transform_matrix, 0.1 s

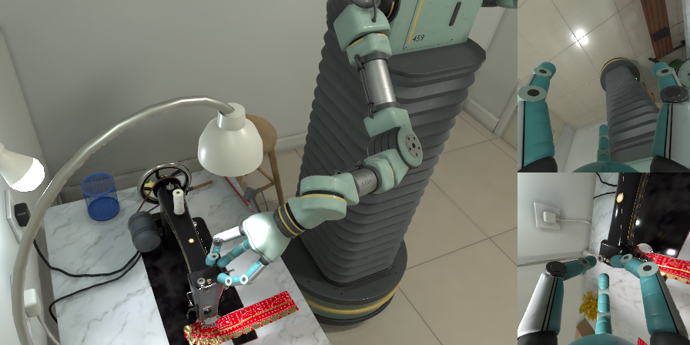R 419 -679 210, -17 -72 -67, 35 60 -72, 26, tips 0 -21 146, 18 10 147, -18 11 147. L 499 -29 450, 0 0 -100, 0 -100 0, 142, tips 0 82 147, 71 -41 147, -71 -41 147. Camera 893 -864 923, -65 34 -68, 41 91 7
right matrix: -0.922 0.349 -0.166 0.419 0.355 0.596 -0.720 -0.679 -0.152 -0.723 -0.674 0.210; gripper: 0.026; thumb: 0.000 -0.021 0.146; index: 0.018 0.010 0.147; middle: -0.018 0.011 0.147
left matrix: 1.000 0.000 -0.002 0.499 0.000 -1.000 0.001 -0.029 -0.002 -0.001 -1.000 0.450; gripper: 0.142; thumb: 0.000 0.082 0.147; index: 0.071 -0.041 0.147; middle: -0.071 -0.041 0.147

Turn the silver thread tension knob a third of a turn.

right matrix: -0.968 0.168 -0.184 0.419 0.246 0.537 -0.807 -0.667 -0.036 -0.827 -0.561 0.210; gripper: 0.025; thumb: 0.000 -0.022 0.146; middle: -0.018 0.010 0.147
left matrix: 1.000 0.000 0.000 0.499 0.000 -1.000 0.000 -0.029 0.000 0.000 -1.000 0.450
